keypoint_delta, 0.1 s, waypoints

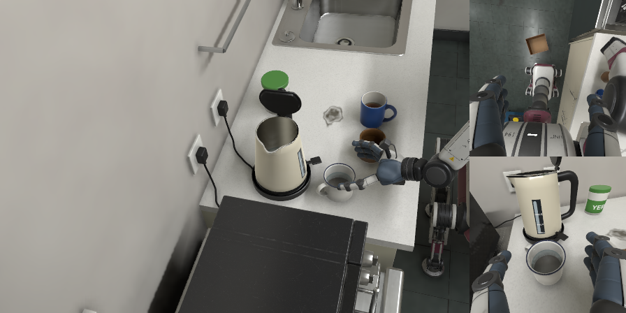R 183 1049 805, -82 38 42, 46 0 89, 122, tips 0 -71 145, 23 69 146, 0 69 146, -23 69 146. L 676 688 721, 0 100 0, -96 0 29, 126, tips 0 76 145, 23 -74 147, 0 -74 147, -23 -74 147. Camera 1172, -10 76 64, 99 13 0

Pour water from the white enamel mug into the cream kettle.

R498505501503500504498500495t500506500i500494500m500495500r500495500 L500500500
